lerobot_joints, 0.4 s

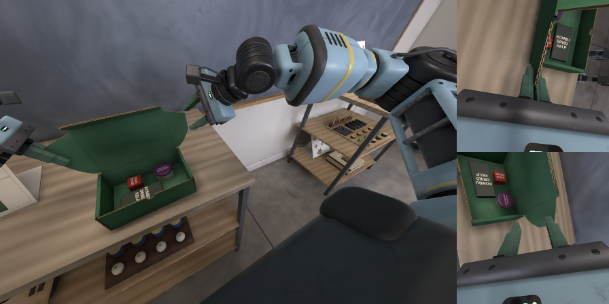R joints 139 53 -97 118 82 -48 -28, 553 -135 222, 59 50 -64, 74 -2 67, 44. L joints 111 29 -59 58 100 -98 -57, 636 192 151, -4 -52 -85, -100 -1 6, 2. Torso joints 405. Base. Camera 186 -41 430, 64 -37 -68, -50 -87 0
{"right_j1.pos": 138.7, "right_j2.pos": 53.4, "right_j3.pos": -97.2, "right_j4.pos": 117.9, "right_j5.pos": 81.7, "right_j6.pos": -48.3, "right_j7.pos": -27.5, "right_grip.pos": 40, "left_j1.pos": 110.5, "left_j2.pos": 29.3, "left_j3.pos": -59.4, "left_j4.pos": 58.3, "left_j5.pos": 99.8, "left_j6.pos": -97.5, "left_j7.pos": -57.4, "left_grip.pos": 2, "t1.pos": 404.5, "forward.pos": 0.0, "left.pos": 0.0, "turn_left.pos": 0.0}

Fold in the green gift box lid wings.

{"right_j1.pos": 137.2, "right_j2.pos": 47.7, "right_j3.pos": -94.7, "right_j4.pos": 98.8, "right_j5.pos": 107.1, "right_j6.pos": -59.8, "right_j7.pos": -44.5, "right_grip.pos": 40, "left_j1.pos": 109.3, "left_j2.pos": 34.4, "left_j3.pos": -60.7, "left_j4.pos": 68.5, "left_j5.pos": 99.8, "left_j6.pos": -91.8, "left_j7.pos": -55.3, "left_grip.pos": 0, "t1.pos": 404.6, "forward.pos": 0.0, "left.pos": 0.0, "turn_left.pos": 0.0}
